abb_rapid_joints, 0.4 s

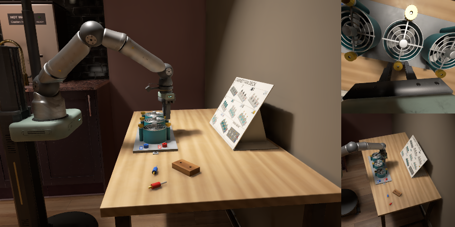R joints 33 51 47 89 -42 58 -171, 617 -29 92, 0 -1 -100, -30 95 -1, 33. Torso joints 531. Camera 559 -1179 374, 7 97 -23, 100 -7 -2
MoveAbsJ [33.1,51.1,47.1,89.4,-42.5,58.4,-170.9], vmax, fine, tool0;
g_MoveTo 33.3;
Set_torso [531.2];

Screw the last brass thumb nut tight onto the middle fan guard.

MoveAbsJ [33.1,51.1,47.1,89.4,-42.4,58.3,-171.0], vmax, fine, tool0;
g_MoveTo 0.3;
